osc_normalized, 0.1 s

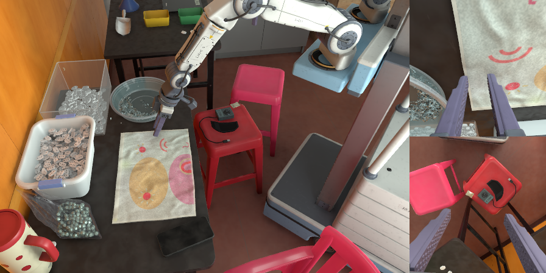R 598 77 247, 0 0 -100, 0 100 0, 80. L 673 622 33, 27 25 -93, -68 73 0, 28. Camera 68 1145 844, 41 -54 -74, -80 -60 0

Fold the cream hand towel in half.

[0.000, 0.000, 0.000, 0.000, 0.000, 0.000, -1.00, 0.003, -0.001, -0.024, 0.000, 0.000, 0.000, 0.30]
